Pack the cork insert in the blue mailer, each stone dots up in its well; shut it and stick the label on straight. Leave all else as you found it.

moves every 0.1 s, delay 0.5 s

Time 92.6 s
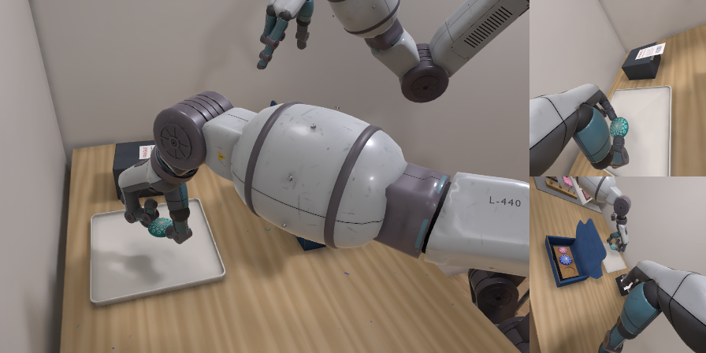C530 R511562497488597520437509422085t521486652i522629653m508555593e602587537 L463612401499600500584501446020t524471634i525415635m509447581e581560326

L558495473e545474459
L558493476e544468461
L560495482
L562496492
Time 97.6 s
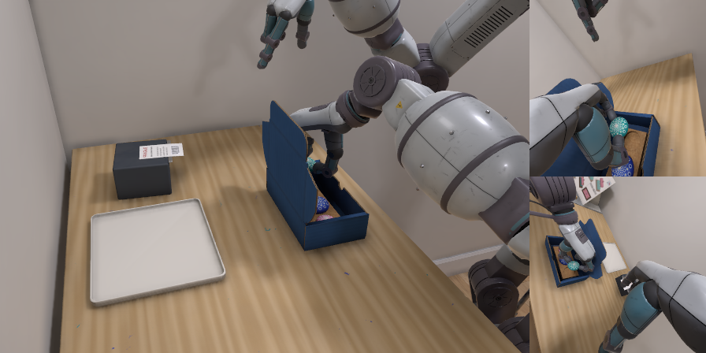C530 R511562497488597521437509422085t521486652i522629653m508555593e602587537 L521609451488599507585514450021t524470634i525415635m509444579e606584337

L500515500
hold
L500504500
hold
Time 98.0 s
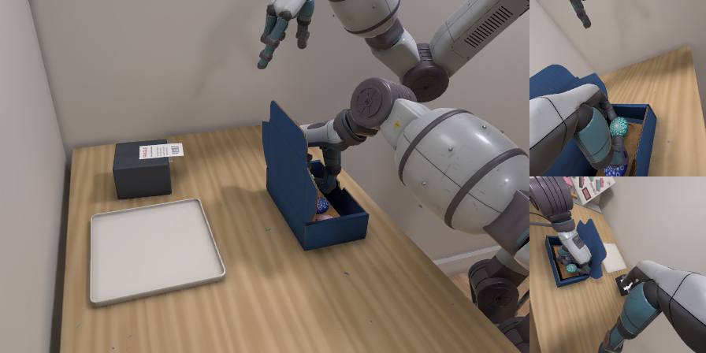C530 R511562497488597521437509422085t521486652i522629653m508555593e602587537 L521620451488599507585514449021t524470634i525415635m509444579e610586336

hold
hold
hold
hold
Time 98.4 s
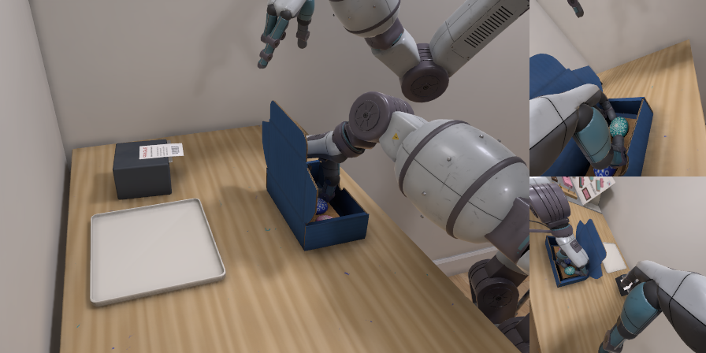C530 R511562497488597521437509422085t521486652i522629653m508555593e602587537 L521623451488599507585514449020t524470633i525414635m509444579e610586336

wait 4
Rt500501500i499492502 L500502499t500495498i501506498
Rt500505501i499488502 L500501499t500498499i500502499
Rt500508501i500486501 L500500500t500501500i500500501
Rt500510501i500488500 L500498500i500499500
Rt500510500i500489500 L500489500t500502500
Rt500510500i500490500 L500478500i500499499
Rt500511500i500489500 L500468500t500503500i500497500m500501506
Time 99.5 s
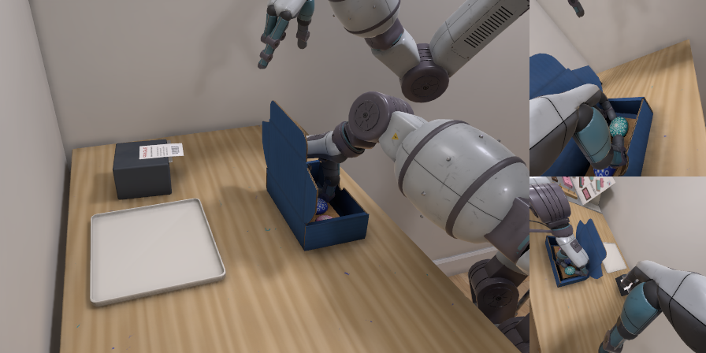C530 R511562497488597521437509422080t522488652i521623654m508555593e602587537 L521623451488599507585514449021t524470633i525414635m509444579e610586336

Rt500511500i500489500 L501464500t500502500m500500507
Rt500512500i500489500 L504462500m500500507
Rt500512500i501489500 L508464500m500500507
Rt499511500i500495500 L509471499m500501506e491493497
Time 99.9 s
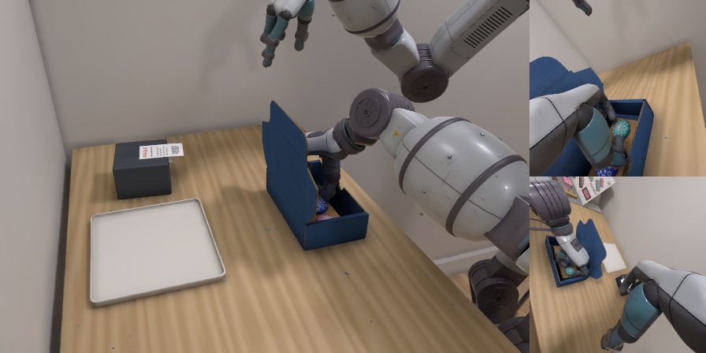C530 R511562497488597521437509422060t522500653i521607654m508555593e602587537 L521619451488599507585514449023t524472633i525413635m509444579e609585336

Rt499510500i500496500 L508479499m500501506
Rt500499500i499500500 L505489500
Rt501504499i501492499m500500499
Rt501500500i500499500m500499500
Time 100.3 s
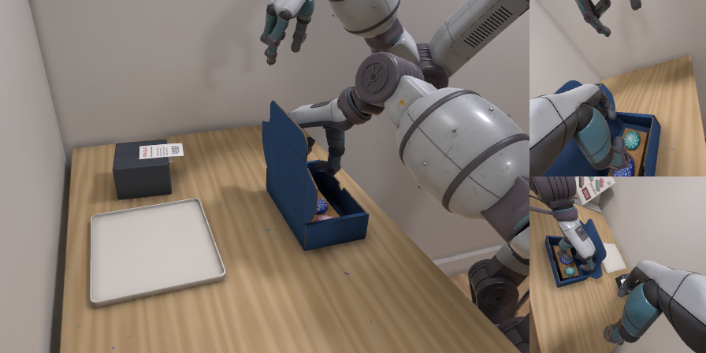C530 R511562497488597521437509422040t522514653i522594654m508555593e602587537 L523603451487599507585514449026t524474633i525410635m509444587e605583335

Rt500505500i500499500m500500501
Rt500504501m500500501
Rt500503500i500497500
Rt499500500i500500501 B498499504
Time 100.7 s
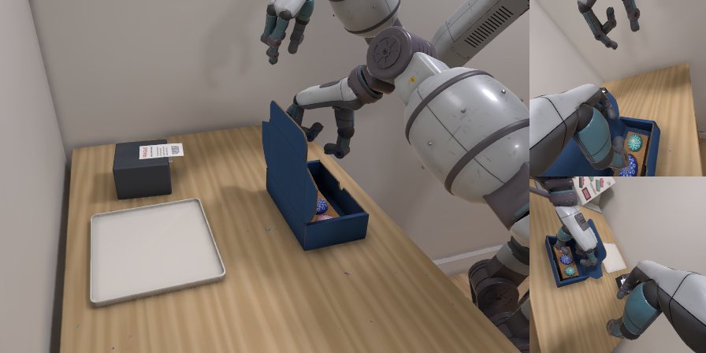C530 R511562497488597521437509422032t521520653i522591654m509555593e602587537 L525597450488599507585514449025t524474633i525410635m509446593e603582335

Rt500502500i500499500 B490496515
Ri500501500 B479492532
Rt500502500 B469488549
B462484561
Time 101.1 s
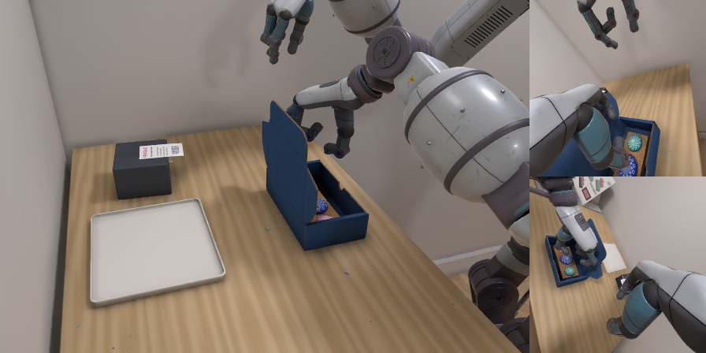C530 R511562497488597521437509422026t522525653i522589654m509554593e602587537 L525597450488599507585514449025t524474633i525410635m509445593e603582335

B457482568
B455481570
B457482568
B462483561
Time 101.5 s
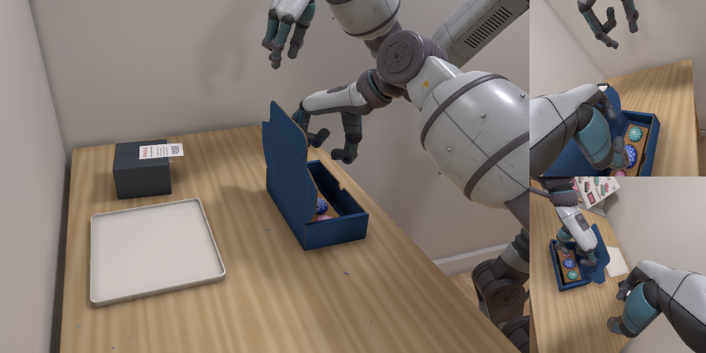C530 R514563487487597519444509418024t522527653i522589655m509554593e602587534 L531598441488599506589514456025t524474633i525410635m509445593e620582333

B469487550
B478491535
B489496518
hold
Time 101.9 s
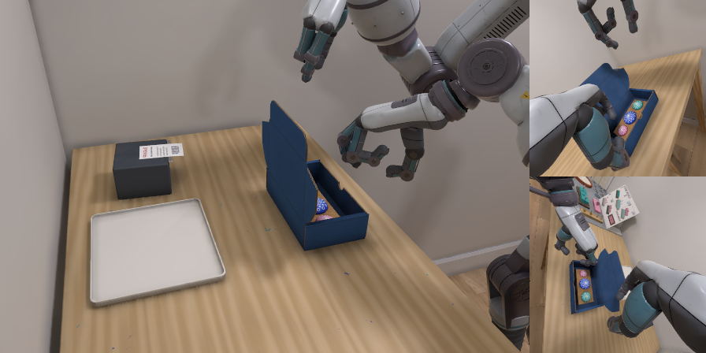C530 R528562464483597517462509408024t521527653i522589655m509554593e604587528 L554597423486599504596514475025t524474633i525410635m509445593e662582334

hold
hold
hold
hold
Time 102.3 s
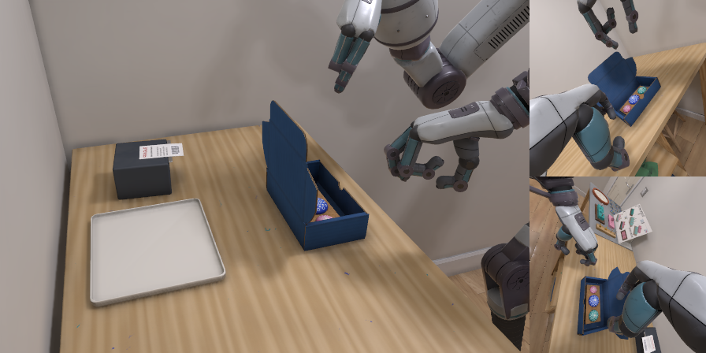C530 R538561453481597515472509404024t521527653i522589655m509554593e606587525 L568597415485599502598515486025t524474633i525410635m509445593e684582338

hold
hold
hold
R497502502499496502500e499497516 L495499499498505502500
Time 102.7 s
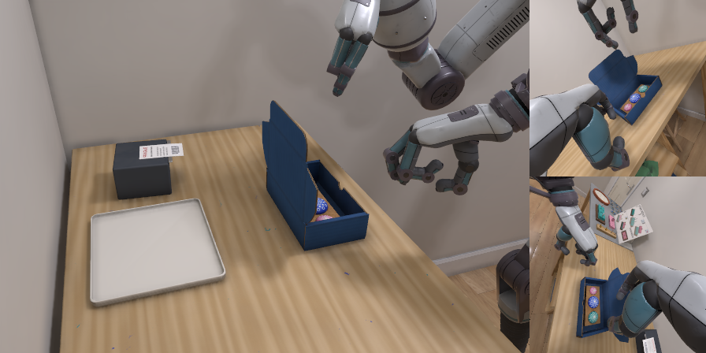C530 R536562453481597515472509404024t521527653i522589655m509554593e605587524 L567598415486599502598514485025t524474633i525410635m509445593e684582338

R495504505498492504500e499493531 L492497498496511505500
R492507510497488506500e504495533 L487495497494517508500
R490509511495485507500 L484495496492521510500
R488512512494482508500 L482496494491524511500
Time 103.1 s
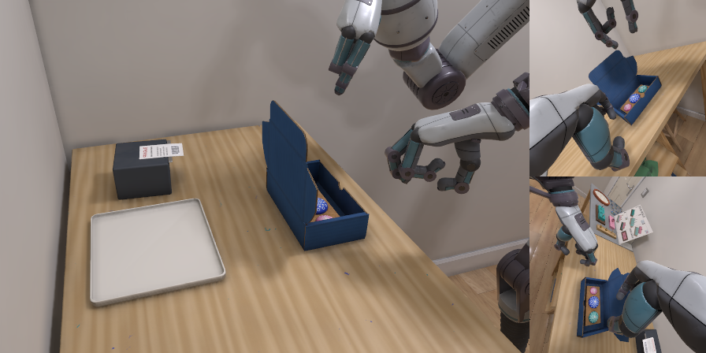C530 R536562453481597514472509404024t521527653i522589655m509554593e605587524 L567598415486599502598514485025t524474633i525410635m509445593e684582338

R486513513495480510500 L481494494491525512500
R485512514495479510500 L479493494491526513500
R485512515494479510500 L479494494491527513500
R485513515494479510500e510500518 L479495493491527512500
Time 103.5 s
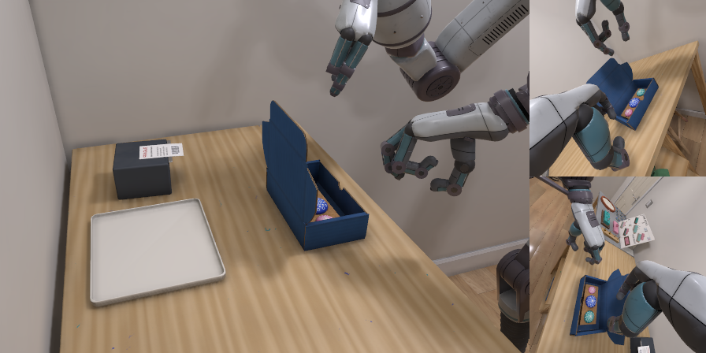C530 R533564456472596507487503401024t521527653i522589655m509554593e607585536 L562596414476597497590522463025t524474633i525410635m509445593e682575331

R484514515494479510500e508500514 L479495493491526512500
R484513514494479510500e504498512 L480495493491526512500
R485512514495480510500e501496510 L480495492492525511500
R486512512495482509500 L481495493493523510500
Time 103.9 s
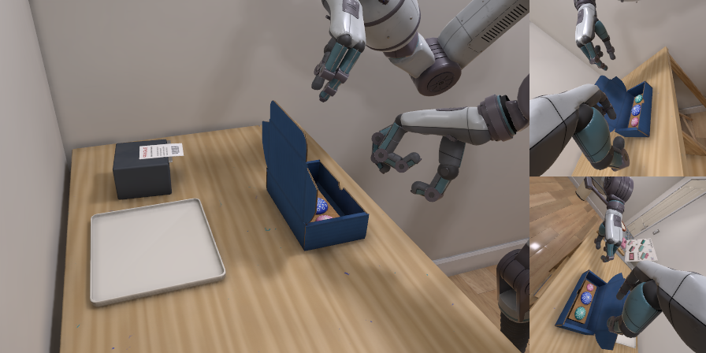C530 R526569460459590489517496402024t521527653i522589655m509554593e611585546 L553593411457590496565528429025t524474633i525410635m509445593e677563320

R487510512496484508500 L482495493493521509500e477464490
R487510511496484508500 L484496493493520509500e481478497
R487510511496484508500 L483495493492520510500e487499505
R487510511496484508500 L482495494492521510500e488512512
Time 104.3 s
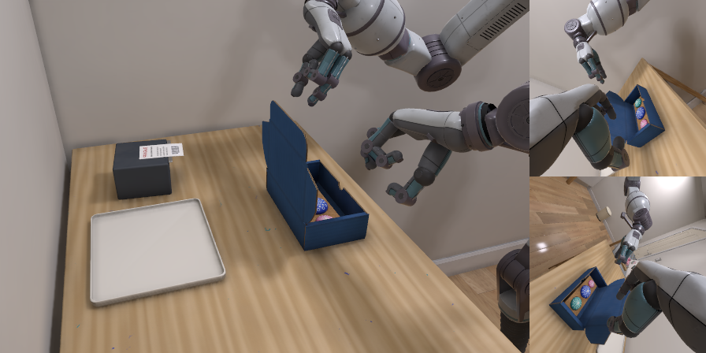C530 R520574465453582468547493412024t521527653i522589655m509554593e614584552 L544591409442581503530525408025t524474633i525410635m509445593e668545311

R488511510497485508500 L483496494492521509500
R488508509497486507500 L482494494492521510500
R490508508497488506500 L485496495493518508500
R492506507498491504500 L488498497495513506500
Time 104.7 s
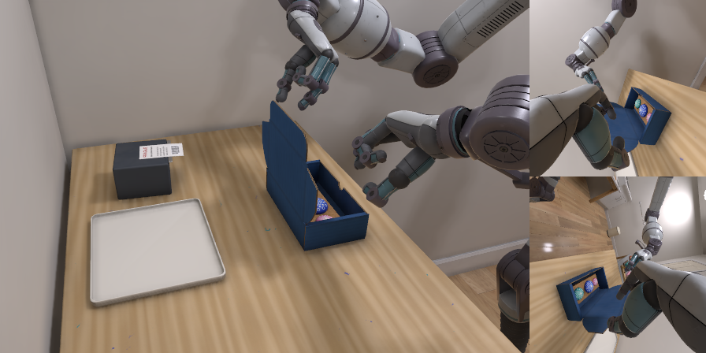C530 R514578469453573451567494426024t521527653i522589655m509554593e611582553 L536588406433573513498516401025t524474633i525410635m509445593e661536310

R495503504499494503500 L493498498497507504500
L498499499
hold
L500500500500500500500
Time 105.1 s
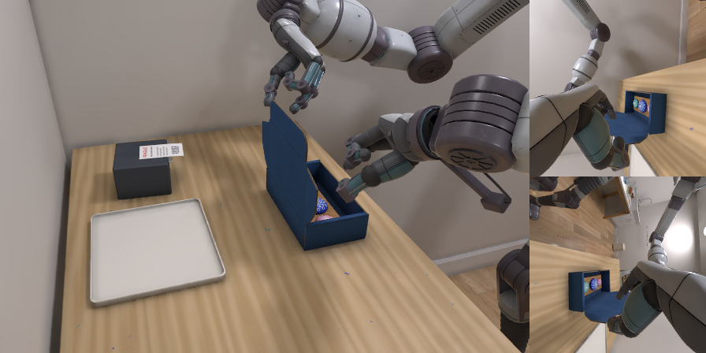C530 R510582472457566438581498442024t521527653i522589655m509554593e607579553 L529586404430566527468504405025t524474633i525410635m509445593e655541315

L500500500
hold
L500500500
hold
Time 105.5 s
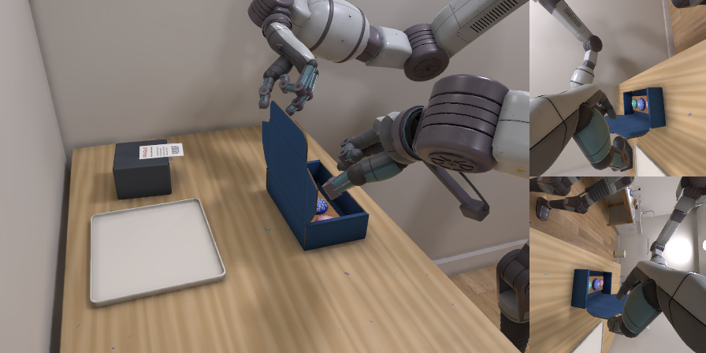C530 R509583473459564435585500447024t521527653i522589655m509554593e606578553 L527585404429564529462500408025t524474633i525410635m509445593e653541316

R498501498t500502500i500498500 L497501499t500498500i500503500
R490506490t500504499i500496499m500500499 L489506496i500502499
R483510482500499500500t499500500i499500500 L482510495500501500500t500500501i500501500
R484513478t500501500i500499500 L481513500t500499500i500501500e485503511
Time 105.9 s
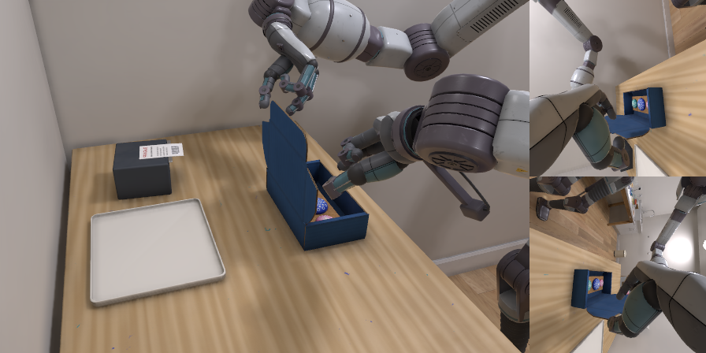C530 R509583473459564435584500446024t521527653i522589655m509554593e606578553 L527586404429564530462501408025t524474633i525410635m509445593e653541316

R489514479t501509499i501491499m500500498 L484513506t500495499i500506499m500500498
R497514482t500501500i500499500m500500501 L490511511t500498500i500501500m499500500
R501510486m500500501 L494508511t500497499i500503499m500500499
R502505492 L497503507t500501501i500498501m500500501
Lt500501500
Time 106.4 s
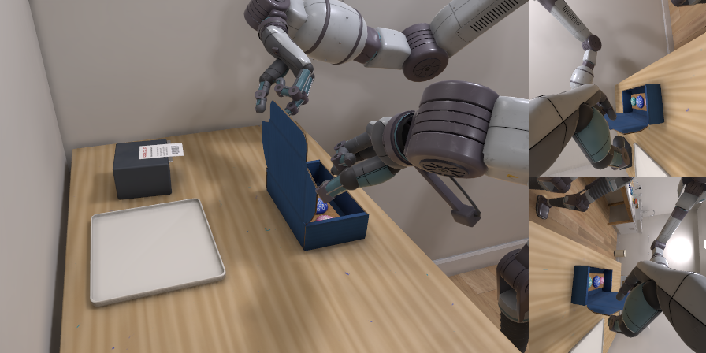C530 R504585468460564435585500447021t521529653i522587654m509554593e601577547 L522588403430564530461501408023t524472633i525412635m509445593e649543320

L500501499
hold
hold
R501498502 L500500501i500501500
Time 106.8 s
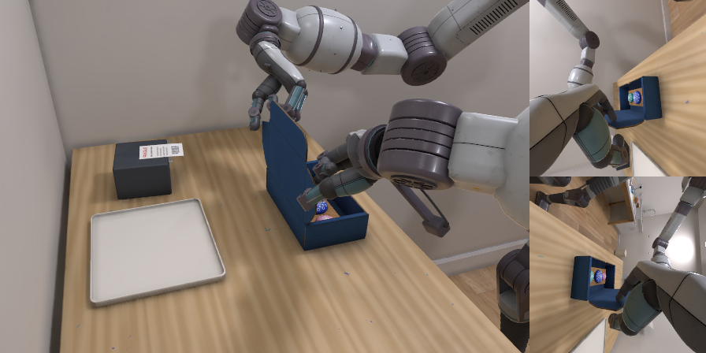C530 R503591461460564435585500447018t521531653i523585654m509554593e601578543 L518593407430564530461501408018t524469633i525415634m508445592e645545324

R503497504t500503500i500497500 L500501502t500496500i500504500
R503498503t500504500i500496500 L500502503t500495500i500505500
R503500500t500504500 L500502503i501505500
R502501498t500504500i501496500 L501502502i501505500
